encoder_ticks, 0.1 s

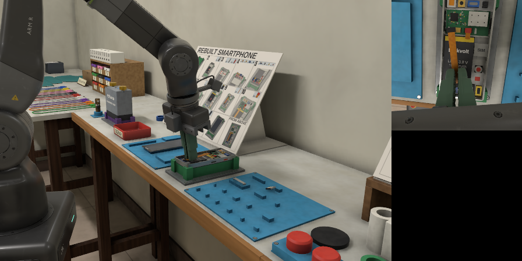R joints -11 22 107 13 42 -29, 449 48 46, 14 18 -97, 53 -85 -8, 4. Torso joints 346. Camera 340 -779 333, 14 95 -27, 99 -14 0
1918,2295,3267,2196,2525,1720,4,346

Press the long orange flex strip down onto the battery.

1917,2302,3271,2199,2516,1718,7,345
